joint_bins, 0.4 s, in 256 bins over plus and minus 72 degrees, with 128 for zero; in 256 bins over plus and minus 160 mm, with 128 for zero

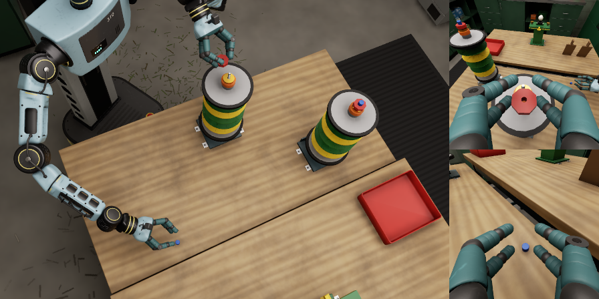R joints 42 56 -56 65 132 -19 22, 668 -378 73, 82 36 -44, 40 -92 0, 29, tips 19 -22 131, 19 23 131, -19 22 131, -19 -23 131. L joints 76 29 -35 118 48 -101 130, 527 92 473, 82 -28 -51, -32 -95 0, 18, tips 19 18 129, 19 -16 129, -19 -24 131, -19 24 131. Torso joints 623. Base. Camera 868 -558 1589, -14 34 -93, 82 57 8

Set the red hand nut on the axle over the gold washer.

128 127 129 127 128 128 127 66 128 128 128 128 128 128 128 128 128 128 128 128 128 128 128 128 128 128 128 39 128 128 128 128 128 128 128 128 128 128 128 128 128 128 128 128
